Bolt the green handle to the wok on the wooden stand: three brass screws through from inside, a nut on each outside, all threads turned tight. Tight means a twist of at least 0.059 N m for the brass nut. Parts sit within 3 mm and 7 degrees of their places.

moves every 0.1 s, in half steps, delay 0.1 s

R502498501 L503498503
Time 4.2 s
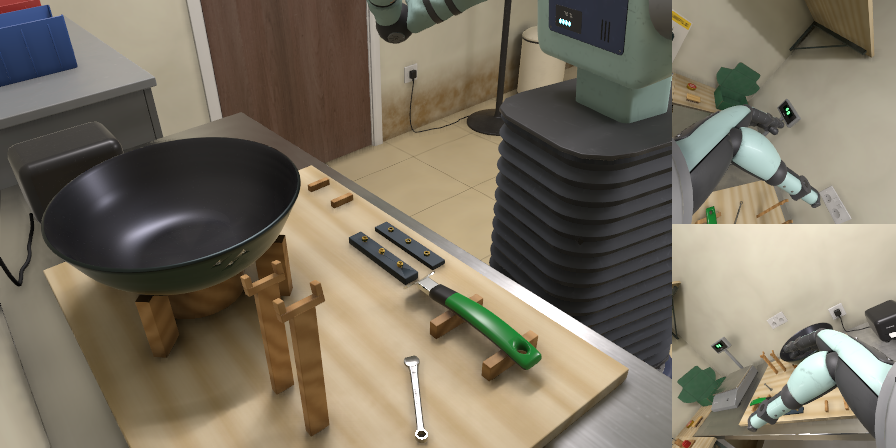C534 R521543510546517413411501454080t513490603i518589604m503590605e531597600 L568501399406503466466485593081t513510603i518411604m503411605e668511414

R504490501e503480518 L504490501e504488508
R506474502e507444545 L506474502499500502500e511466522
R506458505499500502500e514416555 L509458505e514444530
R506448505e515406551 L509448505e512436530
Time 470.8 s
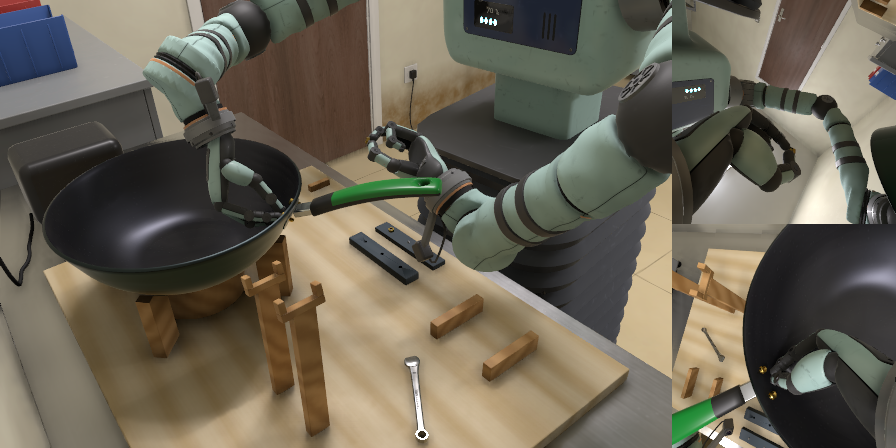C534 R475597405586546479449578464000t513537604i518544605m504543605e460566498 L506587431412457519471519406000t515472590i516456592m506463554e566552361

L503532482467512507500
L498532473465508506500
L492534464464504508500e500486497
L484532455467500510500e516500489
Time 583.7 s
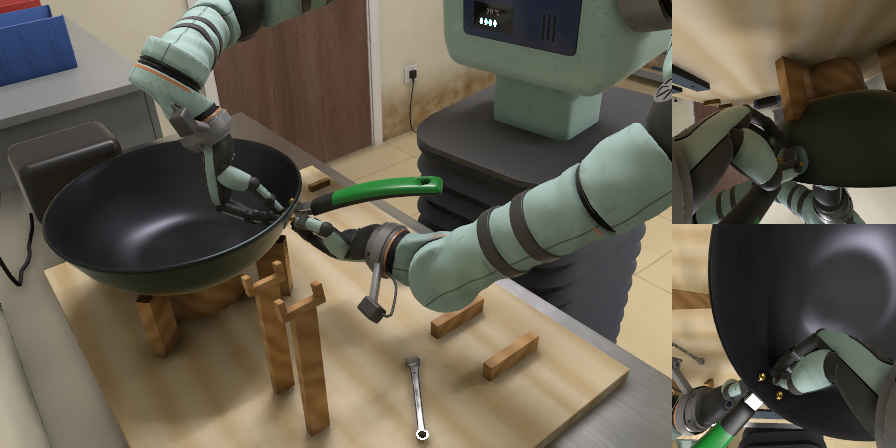C534 R475597405586546479454588508000t511538603i518544605m504544605e460556487 L480600405416451524518434427000t516470591i516454592m505464556e571553358

L502494501t500498499i501503499m500500501
L503494500t500501500i500499500
L501494498t500502500
L500494500504502498500t500503500i500498500
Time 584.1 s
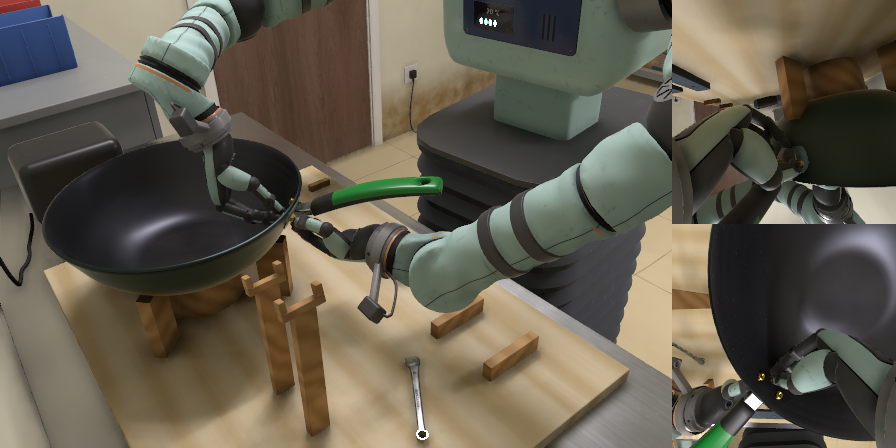C534 R475597405586546479454588508000t511538603i518544605m504544605e460556487 L480600405416451524518434427000t516470590i516454592m505464556e571553358

L502494501533512487500t500504500i500497500
L503494500559524475500t500505500i500495500
L503496500570532471500
L504496501573534468500t500501500i500496500
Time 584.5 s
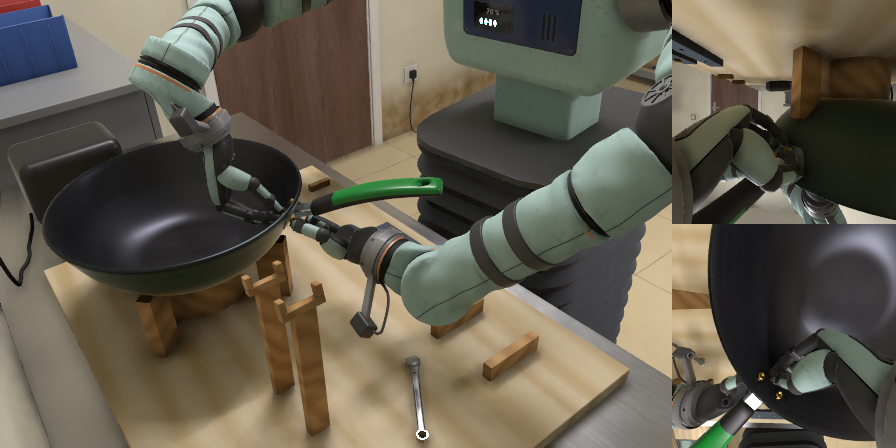C534 R475597405586547479454588508000t511538603i518544605m504544605e460556487 L480599404413456520500458409006t516475590i516450592m505464557e570554359

L504496501571536466500t499499500i499498499m500500503
L503496500566536470500m500500504
L503496500539524482500t499499500i499500500m500500504
L504498501512508494500t499499500m500500503
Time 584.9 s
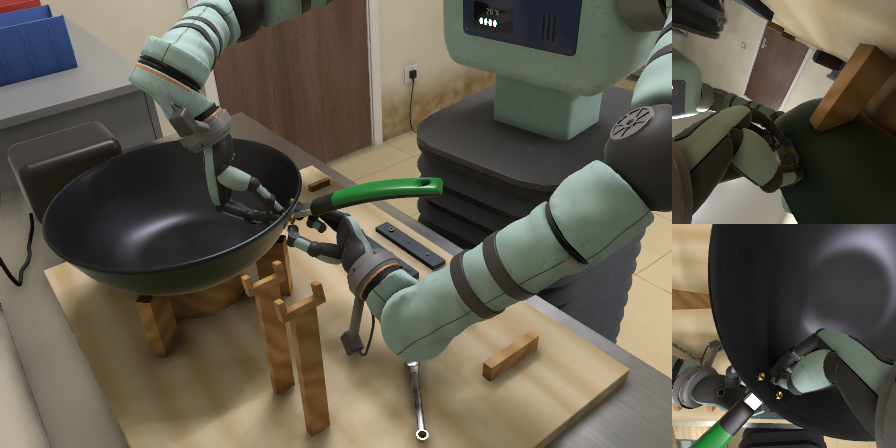C534 R475597405586546479454588508000t511538603i518544605m504544605e460556487 L479599404409466524470511405007t516474590i515447591m505464560e566564364

hold
hold
L503496500m500500501
hold
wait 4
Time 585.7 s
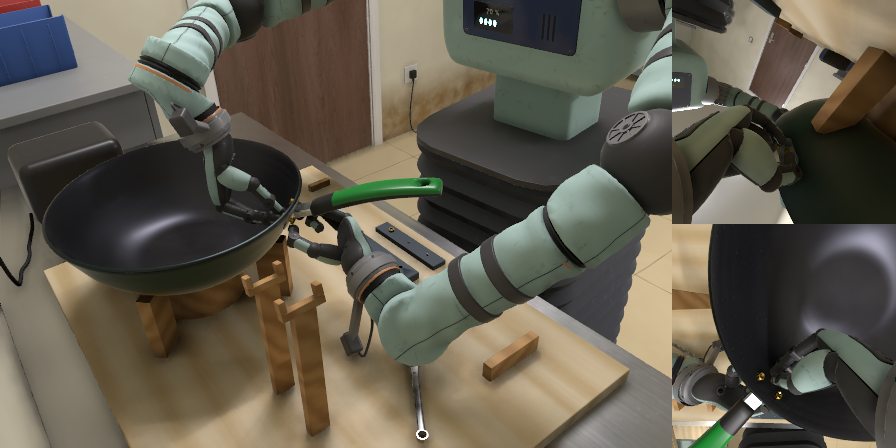C534 R475597405586546479454588508000t511538603i518544605m504544605e460556487 L480600404409466524470512405006t515474590i515447592m505464562e566565365

hold
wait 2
L504496501t500499500i500503500
L503496502t499496500i500505500
L503496502t500496500i501505500
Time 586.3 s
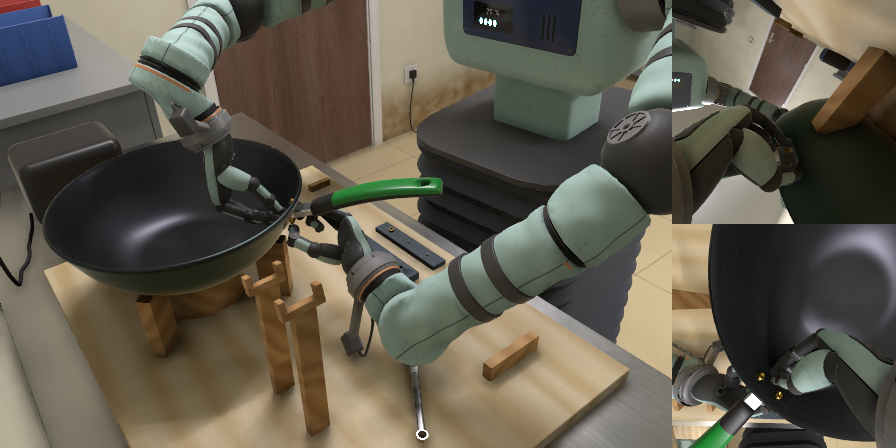C534 R475597405586546479454588508000t511538603i518544605m504544605e460556487 L480599404409466524470512405005t515473590i515448592m505464562e566565364

Li501506500
Lt500502500i501506499
L504496501496498502500i500505499
L503496502472484514500t500498498i500502498
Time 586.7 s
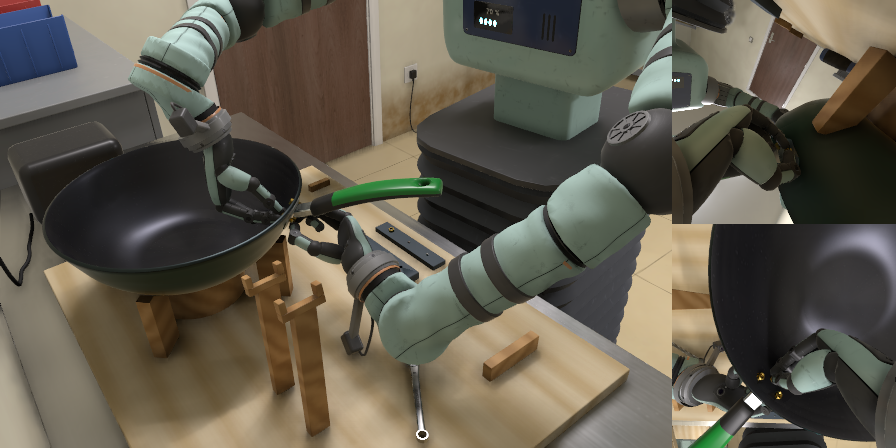C534 R475597405586546479454588508000t511538603i518544605m504544605e460556487 L480599405409466524470511405000t515472591i516454592m505464562e566565364

L502498501445468526500t500496498i500502497m500500498e504458485
L502498501433464532500t501495499i501503498
L502498501427464532500t500495499i501505498m500500497
L502500501426466531500m500500497
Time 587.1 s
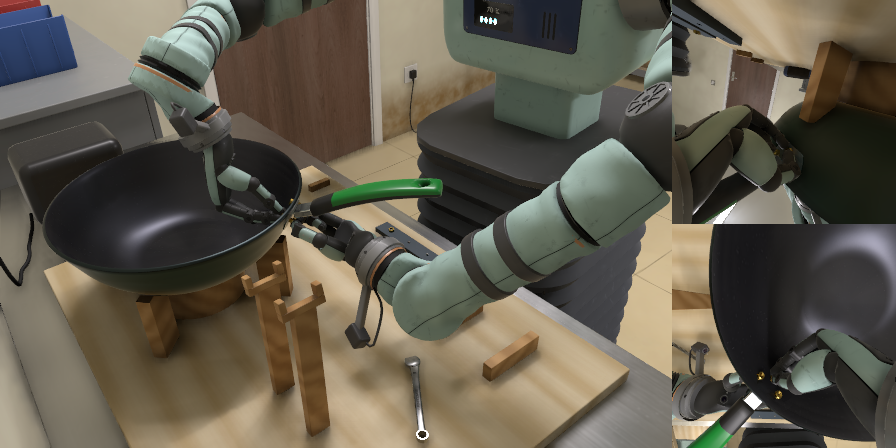C534 R475597405586547479454588508000t511538603i518544605m504544605e460555487 L480599405412458519495468405000t515471590i516454591m505464561e568557361

L502498501430472529500t500494498i501506497
L502496501455484519500i501507496m500500498
Lt500493497m500500498
Lt499492496i502508495m500500498
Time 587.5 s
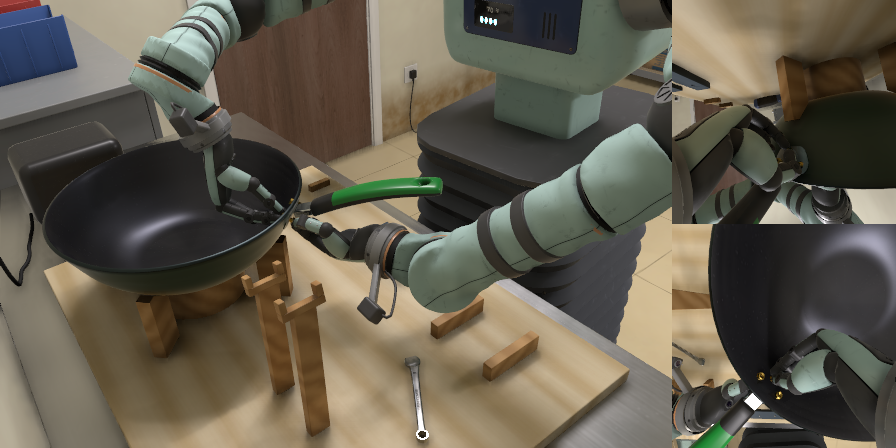C534 R475597405586547479454588508000t511538603i518544605m504544605e460555487 L480600405416452523518434427000t516471591i515454592m505464558e571554358

hold
Lt499493497i501507496m500500499
L502494501t500498499i499503498
L503494500t500501500i498500500m500500501
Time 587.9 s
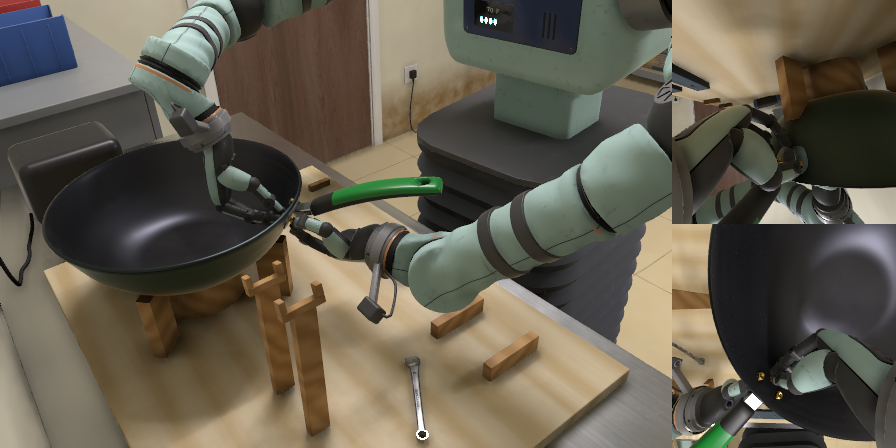C534 R475597405586547479454588508000t511538603i518544605m504544605e460555487 L480600405416451523518434427000t516471590i517454592m505464556e572554358

Lt500502500i499499500
L503494500504502498500t500503500i499498500
L503494500530512487500t499504501i499497500
L502494501559524475500t499505501i499496500
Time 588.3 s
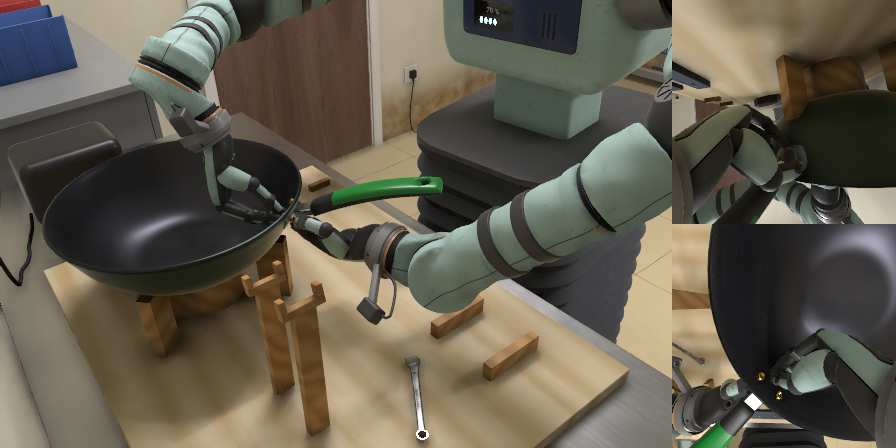C534 R475597405586547479454588508000t511538603i518544605m504544605e460555487 L480599404415453522512441420003t516473590i516451592m505464557e571554359

L502494501572532469500t500503500
L503496500573534468500t500501500i499497500
L504498498571536466500t500498500i500498499m500500503
L506498499566536470500t499498500m500500504
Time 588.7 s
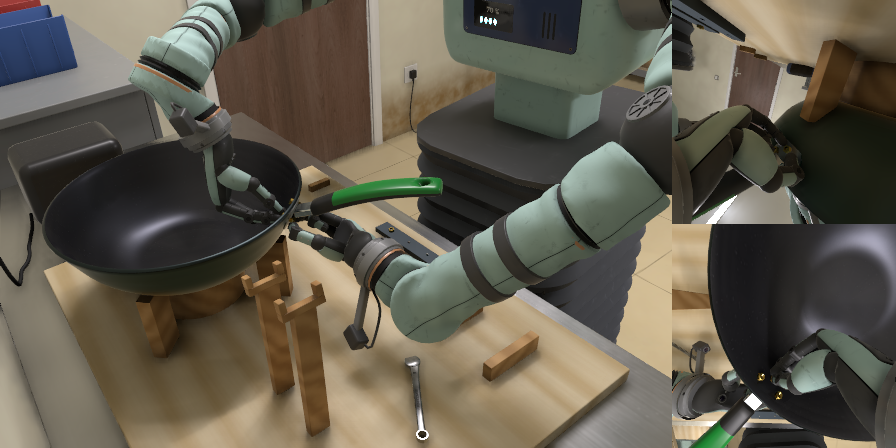C534 R475597405586547479454588508000t511538603i518544605m504544605e460555487 L479599404410463521480493402007t516475591i515448592m505464558e567561363

L504496501541522483500m500500504
L504496501514508495500
Lm500500502
hold
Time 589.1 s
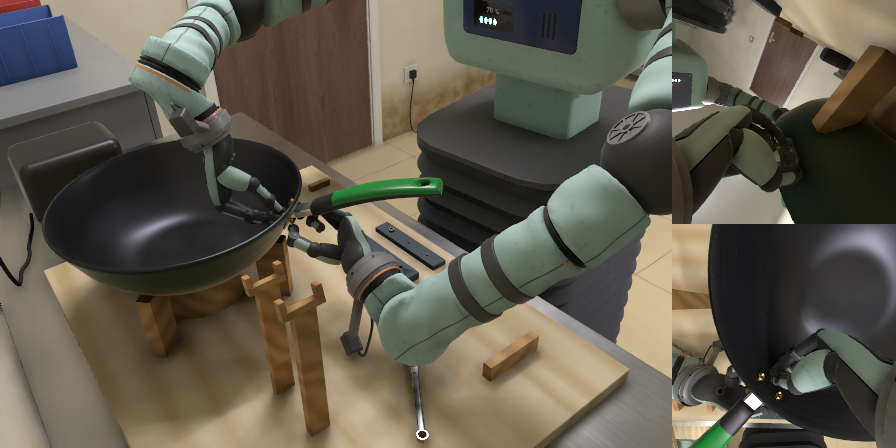C534 R475597405586547479454588508000t511538603i518544605m504544605e460555487 L480599404409466524470512405006t515474591i515447592m505464562e567565365

hold
hold
hold
hold
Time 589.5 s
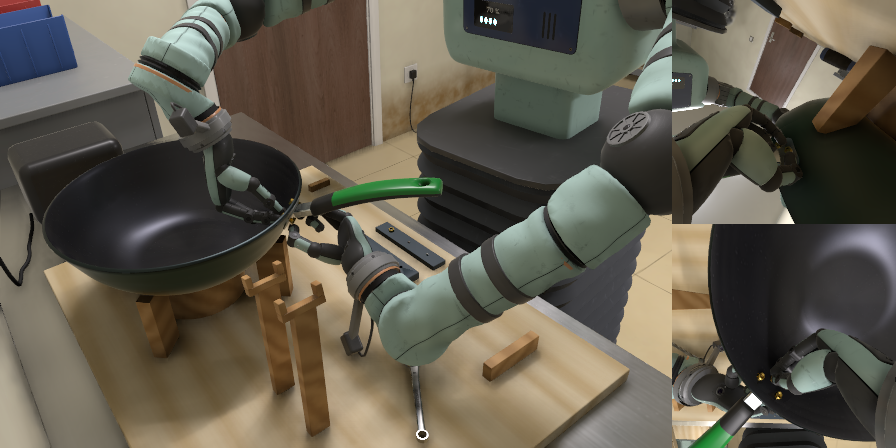C534 R475597405586547479454588508000t511538603i518544605m504544605e460555487 L480599404409466524470512405006t515474591i515447592m505464562e567565365

hold
hold
hold
hold
hold
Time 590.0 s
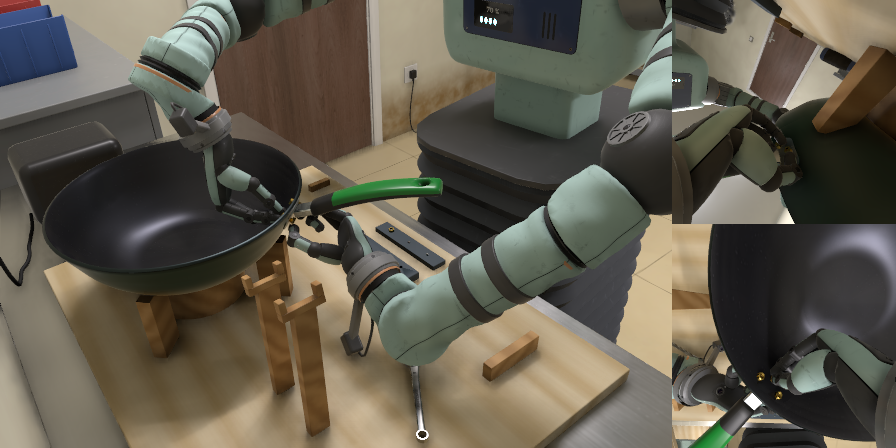C534 R475597405586547479454588508000t511538603i518544605m504544605e460555487 L480599404409466524470512405006t515474591i515447592m505464562e567565365

L502498501t499496500i500504500
L502498504i500505500
L503496502t500496500
Lt500502500i500505500
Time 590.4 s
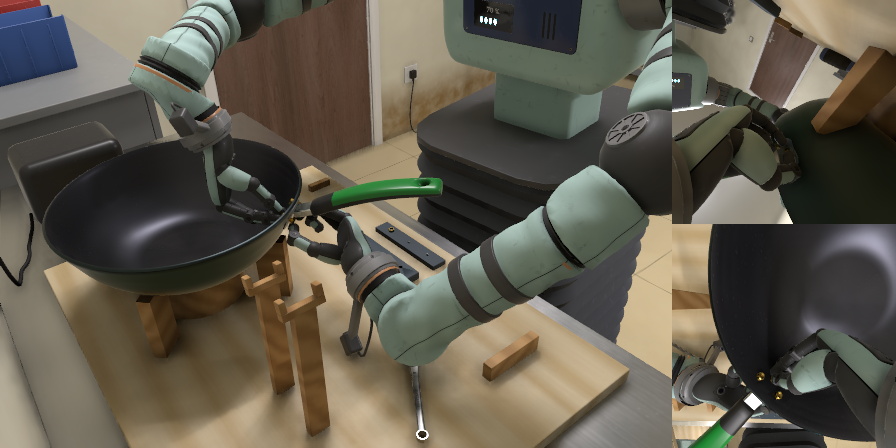C534 R475597405586547479454588508000t511538603i518544605m504544605e460555487 L479600405409466524470512405002t514471591i515450592m505464562e566565365

Li500505500
L503496502496496502500i501505500
L503498502470482513500t500498499i500501499
L502498501443470525500t501494498i501503497m500500498e502456481
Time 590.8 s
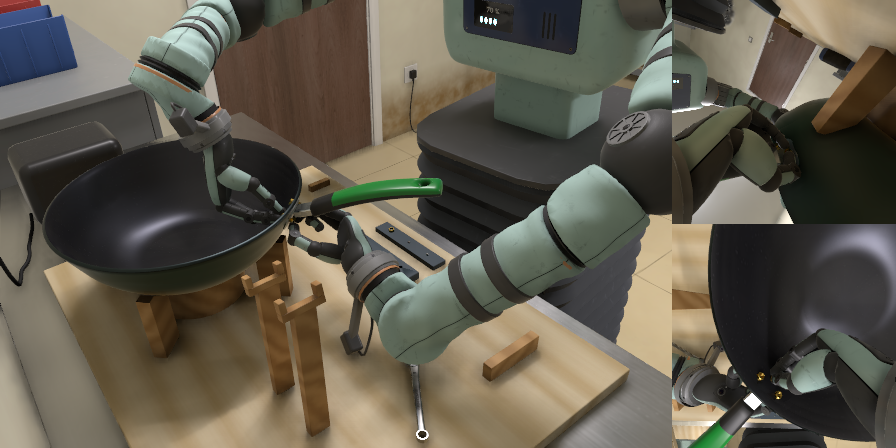C534 R475597405586547479454588508000t511538603i518544605m504544605e460555487 L480599405409466524471511405002t514473591i516455592m506464562e567565365

L502498501431466531500t501493497i501504496m500500497
L502498501429466534500i501505497
L502498501427466532500t500494497i501506496m500500497
L503498500430470529500t500493497i501507496m500500497
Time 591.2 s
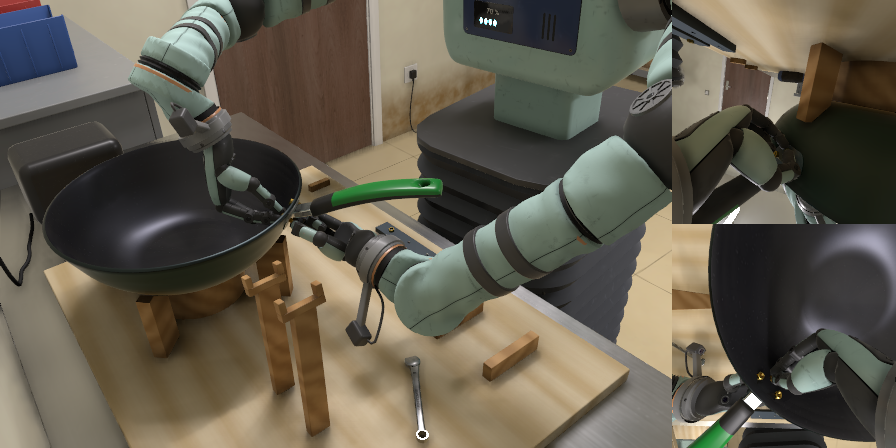C534 R475597405586546479454588508000t511538603i518544605m504544605e460555487 L479600405412456520499461408000t515471590i516454591m506464560e569556360

L504498501455484519500t500492496
L503496502m500500497
L503494502497500500500t500490496i502508496
Lm500500497
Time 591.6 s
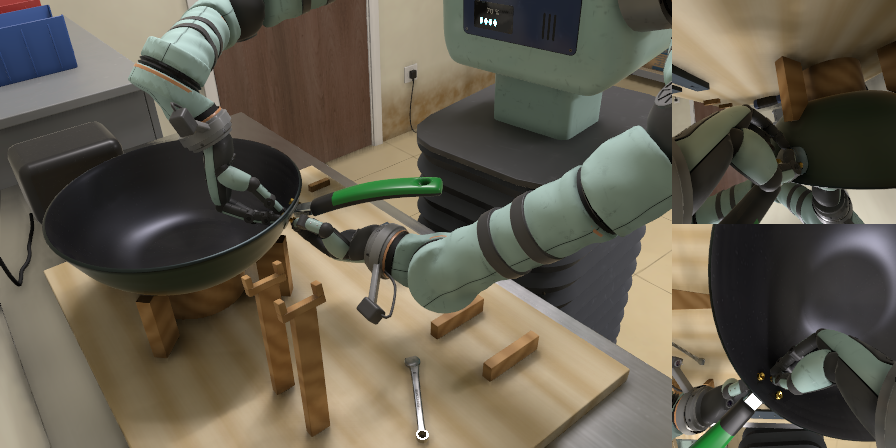C534 R475597405586546479454588508000t511538603i518544605m504544605e460555487 L480600405416452523517434427000t516471590i516455591m506464556e572554358

hold
hold
L500494500t500495497
Lt501500500i499501499m500500501
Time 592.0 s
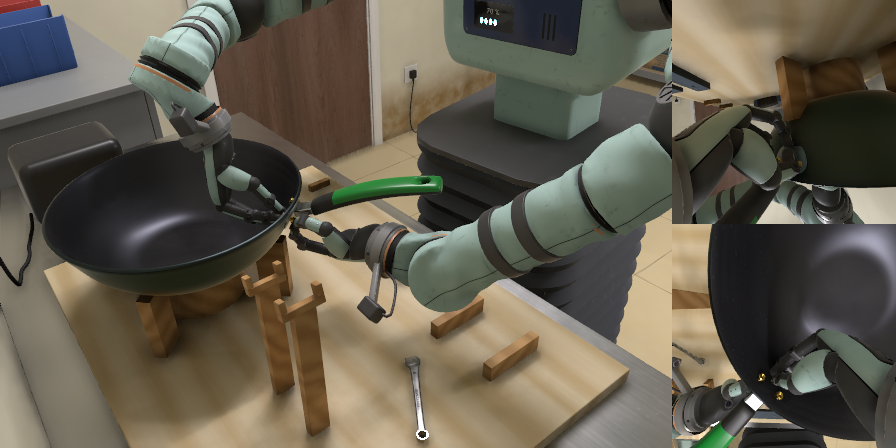C534 R475597405586547479454588508000t510538603i518543605m504544605e460555487 L480600405416452524517434427000t515468590i520458591m506464554e572553358

Lt501503501i500497501
L502496501506500499500t501506501i502491502m500500502
L502494501533512487500t500506501i502491502m500500502e486502509
L503494502561526476500t500505500i501492501
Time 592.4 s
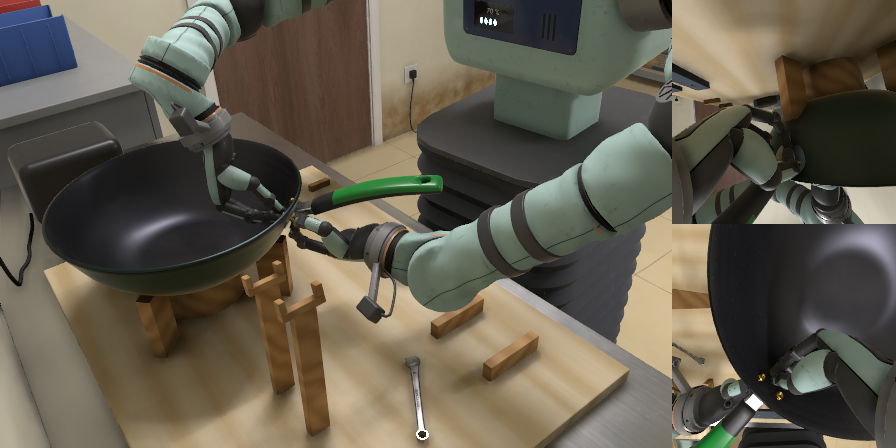C534 R475597405586546479454588508000t511538603i518543605m504544605e460555487 L480600404415452523517435426000t516470590i520456591m506464555e572554358

L504496501570532471500i498495500m500500503
L504498498571534469500t499501500i497497500m500500503
L504496498571536466500t499499500i496499500m500500504
L503496500564536469500i496500500m500500503
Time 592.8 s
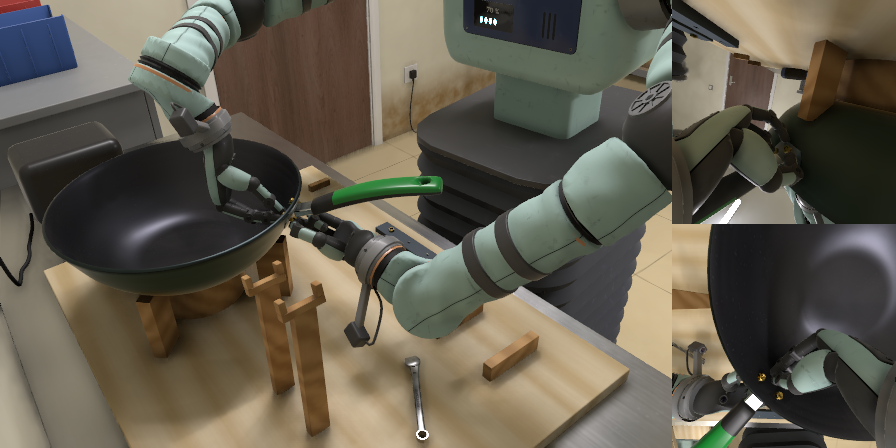C534 R475597405586546479454588508000t511538603i518544605m504544605e460555487 L479599404411459520488478403007t516475590i520448592m506464558e568558362

L503498500540522480500m500500503
L504498501515508494500
L504496501i499500500
hold
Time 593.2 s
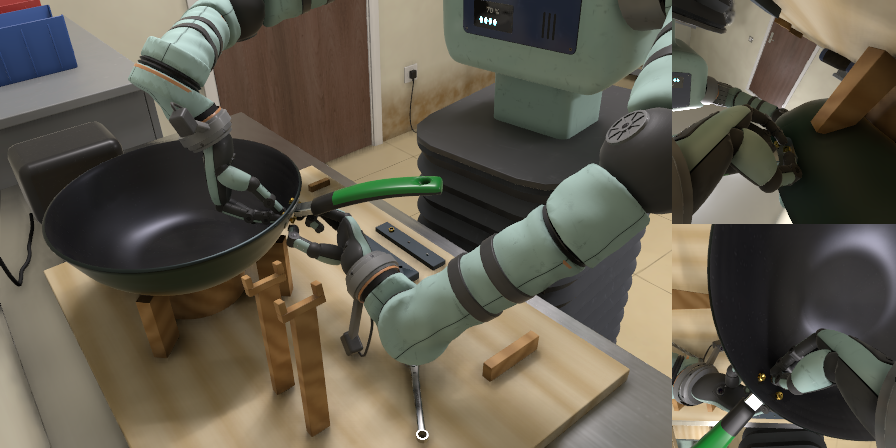C534 R475597405586546479454588508000t511538603i518544605m504544605e460555487 L479599404409466524470512405006t515474590i516448592m506464562e566565365

Lt500498500i500503500
Lt500496500i500505500
L503496502
Lt500497500i500505500
Lt500498500i501505500
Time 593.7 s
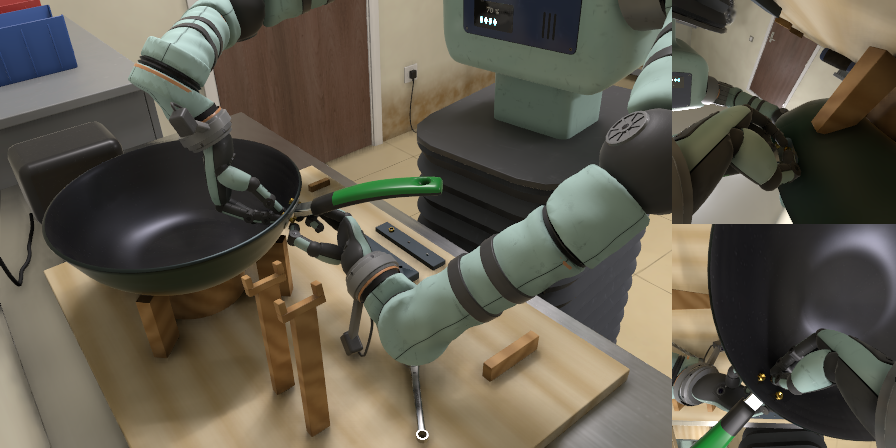C534 R475597405586546479454588508000t511538603i518544605m504544605e460555487 L479599405409466524470512405000t515470590i515452592m506464562e566565365

Lt500502500i500501500
L503496500496496502500t500498499i500503498
L502496501471482515500t500498498m500500498
L502498501444470527500t500496499i501504498
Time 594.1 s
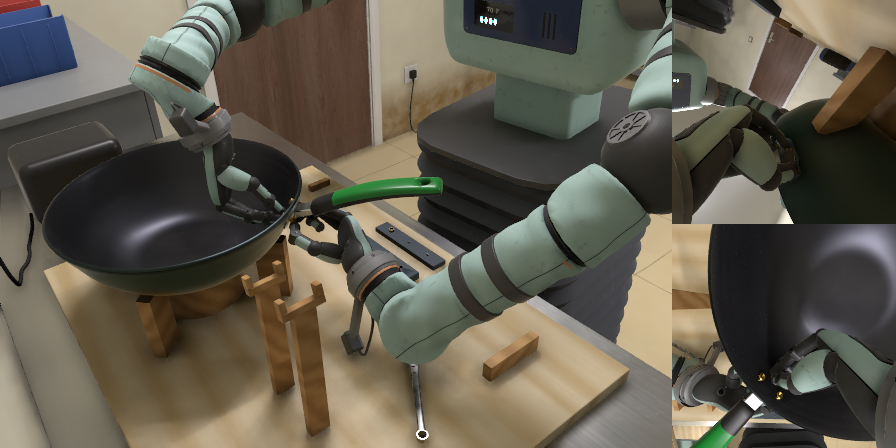C534 R475597405586547479454588508000t511538603i518544605m504544605e460555487 L480599405409466524471511405000t515471590i515453592m506464562e567564365

L502498501431464531500m500500498e507452480
L502498501428464531500t500496499m500500498
L502498501426468531500t501495498i501505498m500500498
L502498501430472529500t501494497i501506497m500500498
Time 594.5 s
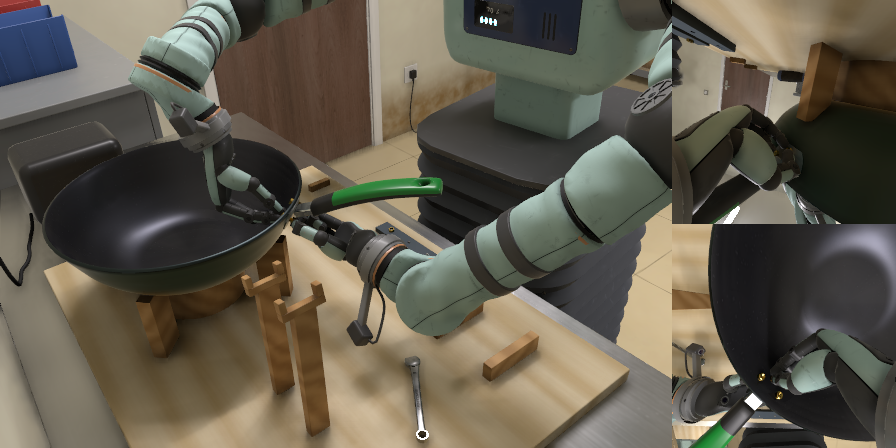C534 R475597405586546479454588508000t511538603i518544605m504544605e460555487 L480600405412456519499461408000t515470590i516454592m506464560e569556360

L502496501457484517500
L503496502485494506500t500493497i501507496m500500498
Lt499492497i501508496m500500497
Lt499492496i501508495
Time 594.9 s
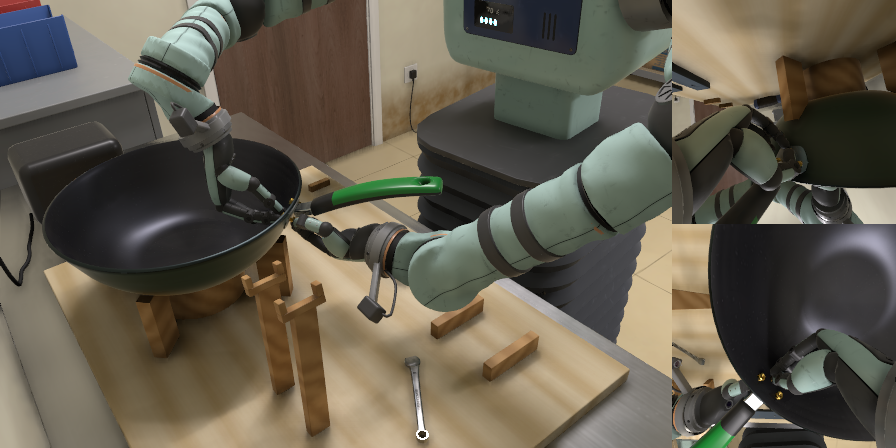C534 R475597405586546479454588508000t511538603i518544605m504544605e460555487 L480600405415452523518434427000t516470590i516454592m506464558e572554358

Lt500493497i502507497
L502494501t500498499i501502499m500500501
L501492498t500501500i500499500m500500502
Lt500502500
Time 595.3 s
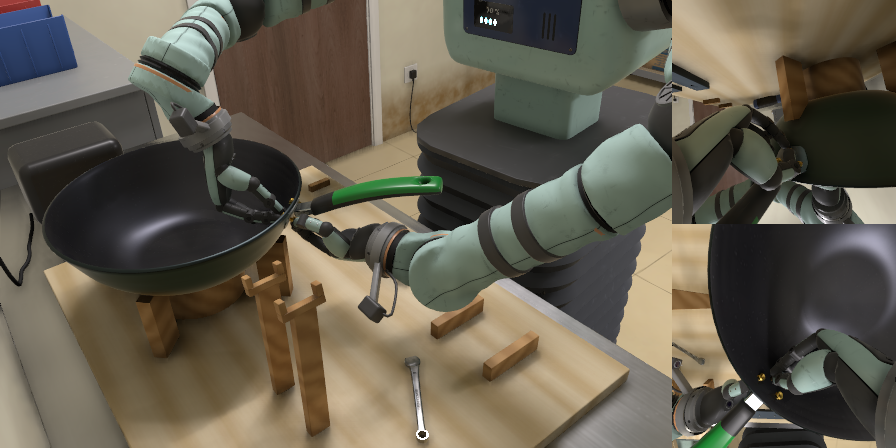C534 R475597405586546479454588508000t511538603i518544605m504544605e460555487 L480600405415452523518434427000t516470590i517454592m506464555e572554358

L500494500504502498500t500503500i500498500
L502494501531514489500t500504500i500497500
L502494501558526477500t499505500i499496500
L503496500569532469500
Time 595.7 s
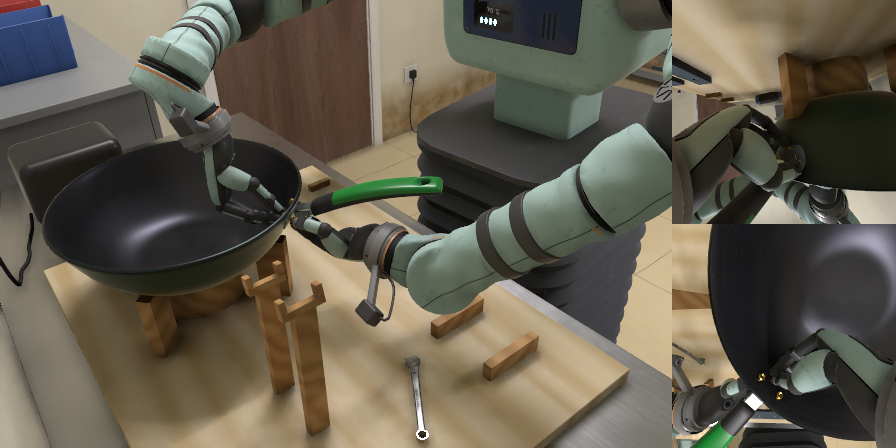C534 R475597405586547479454588508000t511538603i518544605m504544605e460555487 L480599404415452522512442419002t517472590i516451592m506464557e571554359

L504496501573534468500t499501501i499497500
L504496501573536468500m500500503
L504498498566536470500t499499500i500499500m500500504
L504498498540522480500
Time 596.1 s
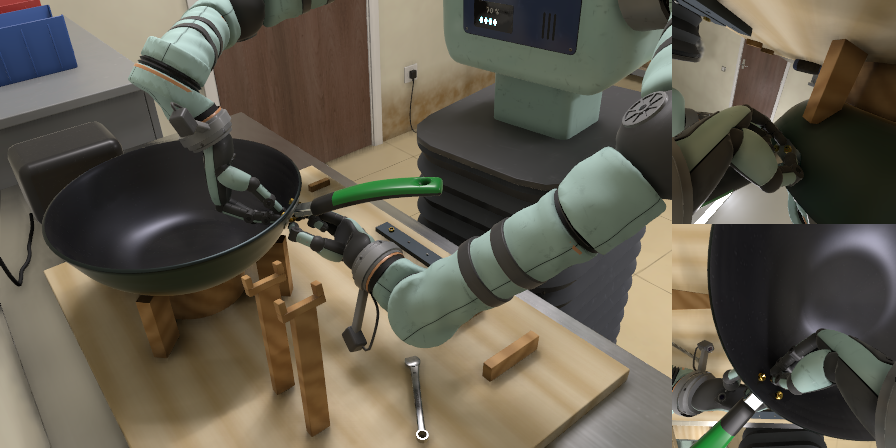C534 R475597405586547479454588508000t511538603i518544605m504544605e460555487 L479599404410462521480493402007t516475591i515447592m506464558e567561363

L504498501513508493500m499500503
hold
hold
hold
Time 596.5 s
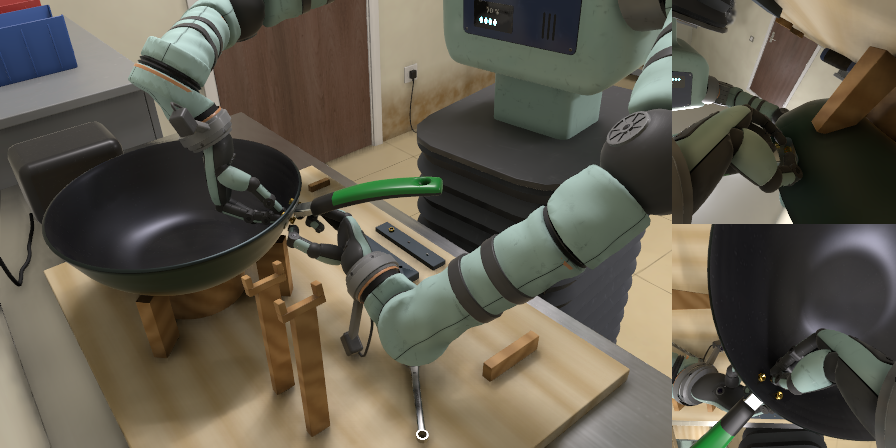C534 R475597405586547479454588508000t511538603i518544605m504544605e460555487 L480599404409466525470512405006t515474590i515447592m505464562e567565365

hold
hold
hold
hold
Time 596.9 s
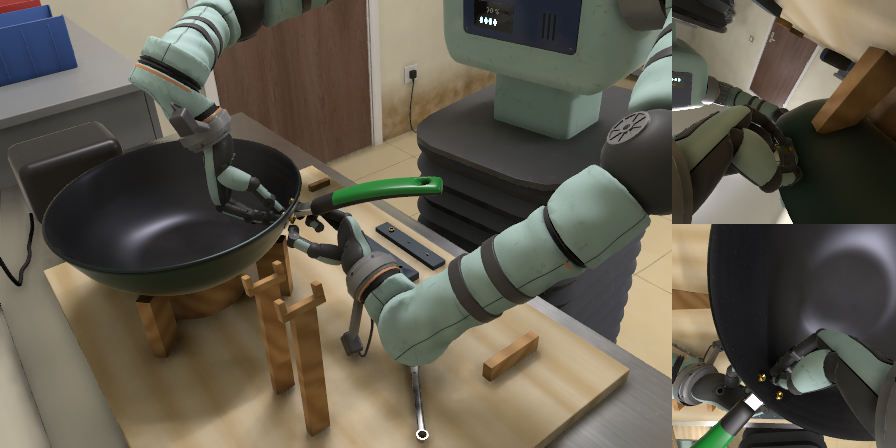C534 R475597405586546479454588508000t511538603i518544605m504544605e460555487 L480599404409466524470512405006t515474590i515447592m505464562e567565365

hold
Li500501499
L503496502t500496500i501505500
hold
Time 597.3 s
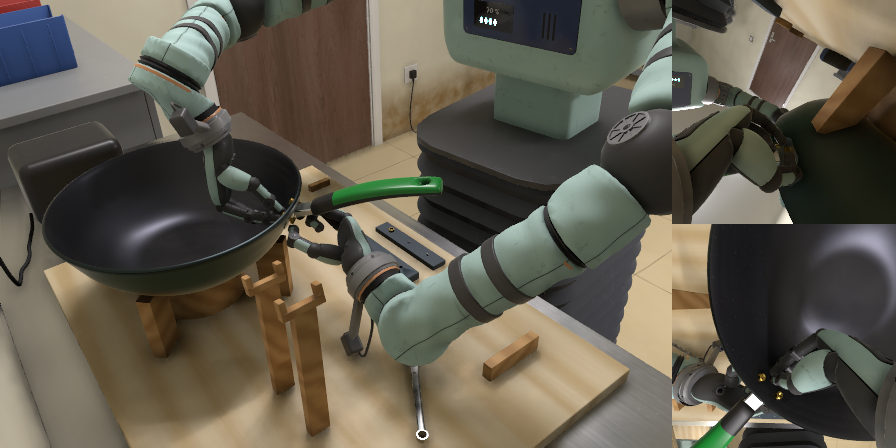C534 R475597405586546479454588508000t511538603i518544605m504544605e460555487 L480599404409466524470512405006t515474590i515447592m505464562e567565365

L503496502t500496500i501505500
Lt500497500i500505500
Lt499500500i500505499
L502496501495496504500t500502500i500501500
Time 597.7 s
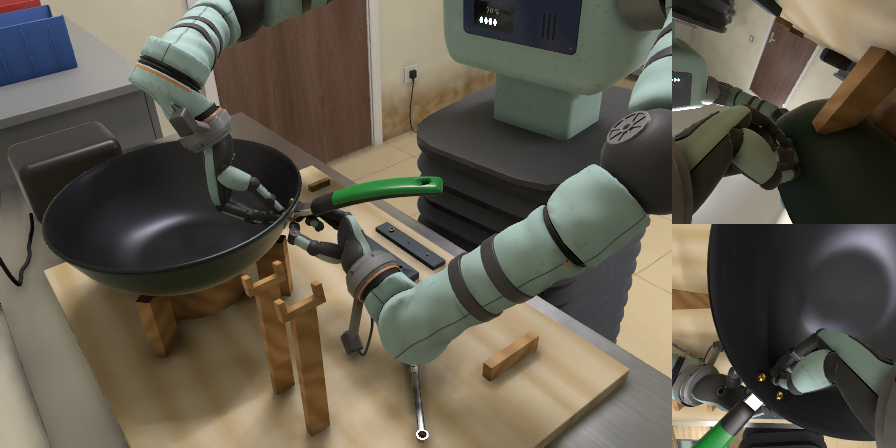C534 R475597405586546479454588508000t511538603i518544605m504544605e460555487 L480599405409466524470512405000t515470590i516453592m505464562e566565365

L502496501471482515500t500498498i500503497m500499499
L502498501445468526500m500500498e505456481
L502498501431464531500t501496499i501504498
L502498501427466532500t500496499i501505498m500500497
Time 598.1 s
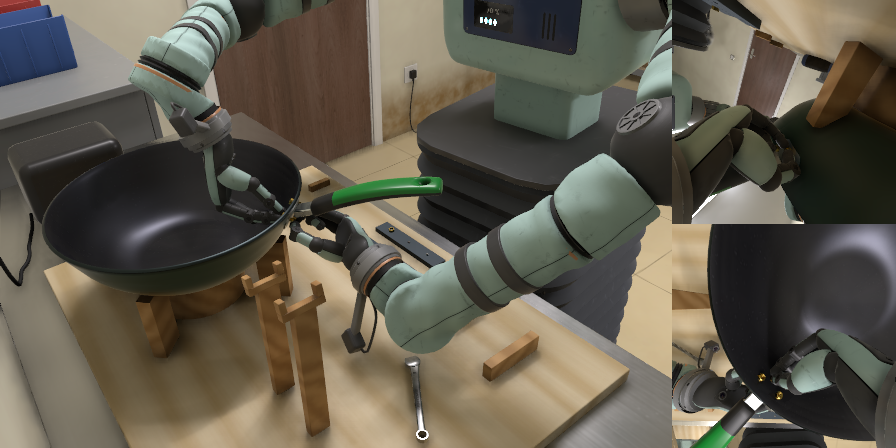C534 R475597405586546479454588508000t511538603i518544605m504544605e460555487 L479599405410462520483488402000t515471590i516453591m505464561e567560362

L502498501427468532500t500495498
L502498501431472528500i501506497m500500497
L503496502457484517500t501494497
L503496502484494508500t500493497i501507496m500500498
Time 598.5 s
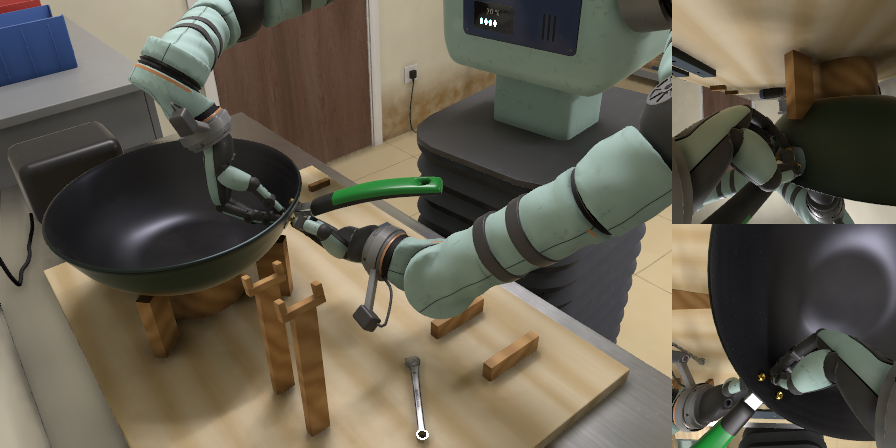C534 R475597405586546479454588508000t511538603i518544605m504544605e460556487 L480600405415453522514439422000t515471590i516454592m505464558e571554359

Li501508496m500500498
Lt499492496i502508495
Lt499494497i501507496
L503494500t500498499i501502499
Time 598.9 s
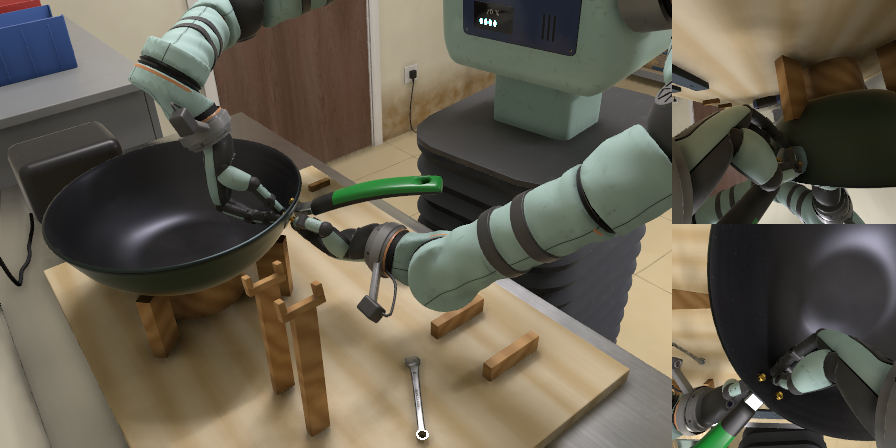C534 R475597405586546479454588508000t511538603i518544605m504544605e460556487 L480600405416451523518434427000t516471590i516454592m505464556e572554358

L501494498t500501500i500499500m500500501
Lt500502500i500498500
L503494500504502498500t500503500
L503494500531514486500t499504501i499497500
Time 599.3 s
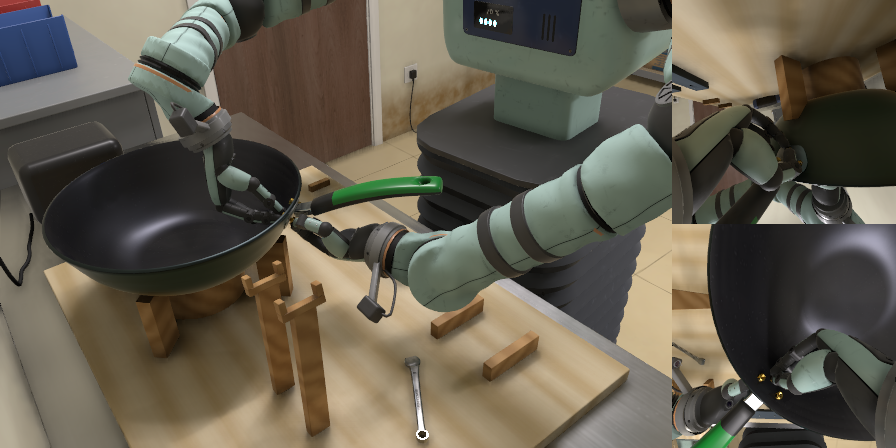C534 R475597405586546479454588508000t511538603i518544605m504544605e460556487 L480600405416451523518434427000t517471590i516453592m505464556e572554358

L502494501559526475500t499505501i499497500
L502496501570530471500t499502500i499497500
L503496500573534468500t500499500i500497500m500500501
L504496498571538466500t500499500m500500502
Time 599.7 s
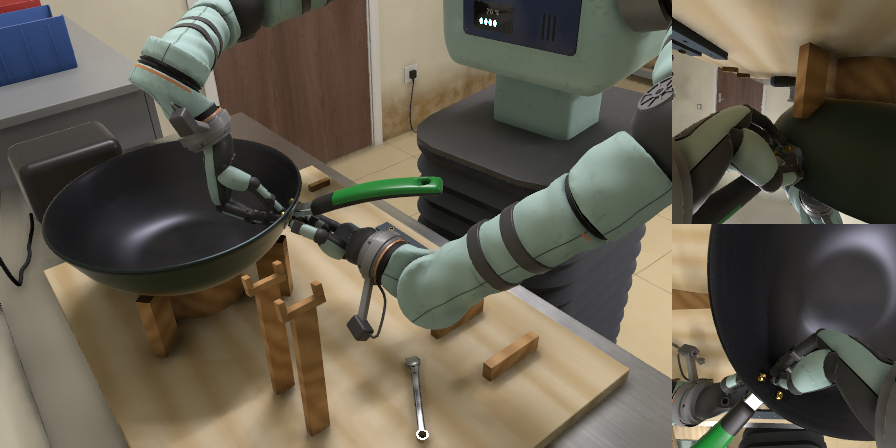C534 R475597405586546479454588508000t511538603i518544605m504544605e460556487 L479599404412457520496465407007t516475591i515449592m505464557e569556360

L506498499566536470500t499499500m500500504
L504498501540522480500m500500504
hold
Lm500500502
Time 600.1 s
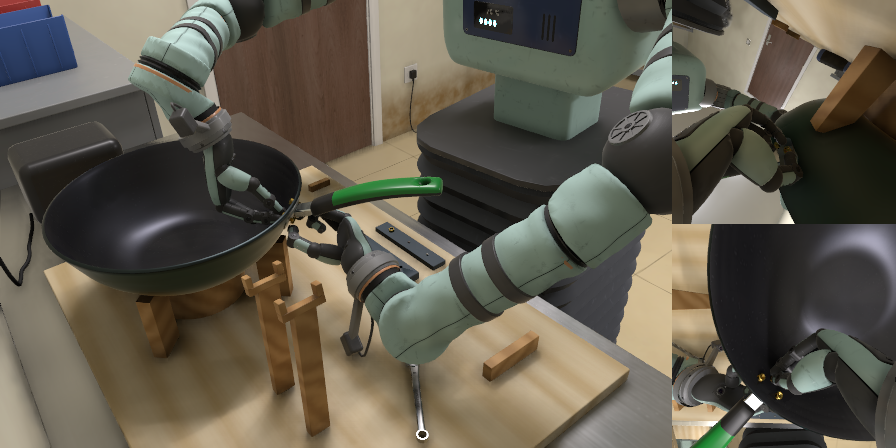C534 R475597405586546479454588508000t511538603i518544605m504544605e460556487 L479599404409466524470511405006t515474590i515447592m505464560e566565364

hold
hold
L504496501t499497500i500505499
L503496502502500501500t499496500
L503496502t500496500i501505500
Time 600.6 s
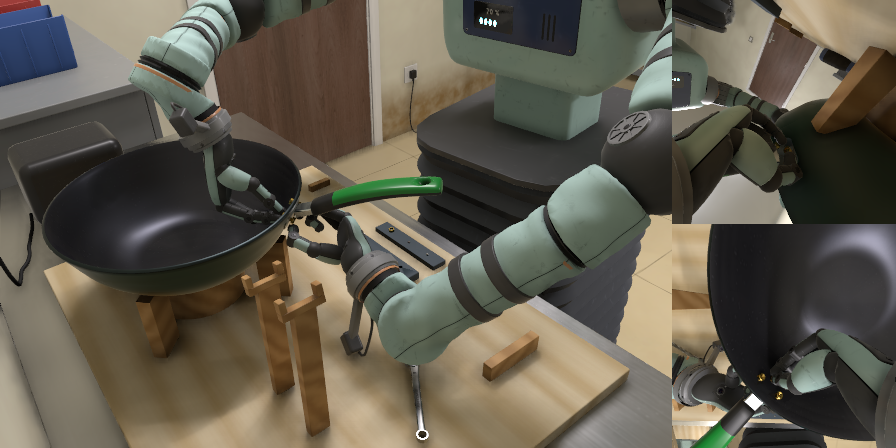C534 R475597405586546479454588508000t511538603i518544605m504544605e460556487 L480599404409467524470512405005t515474590i515448592m505464562e567565364

Lt500497500i500505500
Lt500502500i500505500
L504496501494496501500t500503500i500503500
L503498502469482514500t501498498i501503498
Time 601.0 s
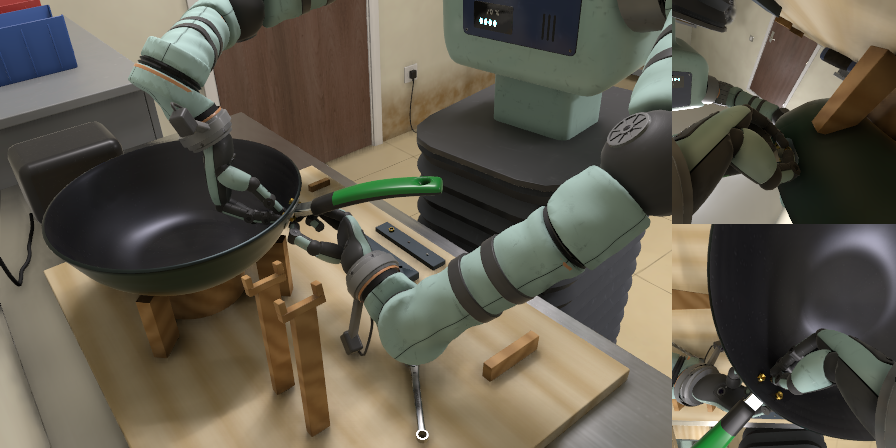C534 R475597405586546479454588508000t511538603i518544605m504544605e460556487 L480599405409466524470512405000t514471591i515453592m505464562e567565365

L502498501444470527500t501496498m500499498e504460485
L503498500433464532500t501494498i501504497m500500498
L502498501427464533500m500500497
L502500501426468531500t500496499i501506497m500500497
